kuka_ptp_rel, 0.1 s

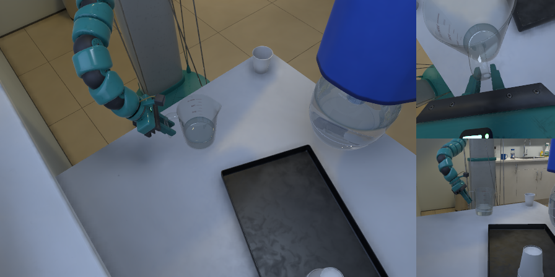R joints 76 9 -23 9 -8 -29 -107, 601 -328 825, 25 50 -83, 89 -45 0, 22. Torso joints 878. Camera 1123 -548 1584, -46 31 -83, 62 78 -5

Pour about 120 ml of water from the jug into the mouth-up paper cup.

PTP_REL {A1 -0.09, A2 -0.13, A3 -0.10, A4 0.24, A5 -0.34, A6 -0.21, A7 -0.03}
GRIP(0.4)
SET_torso({t1 -1.6})
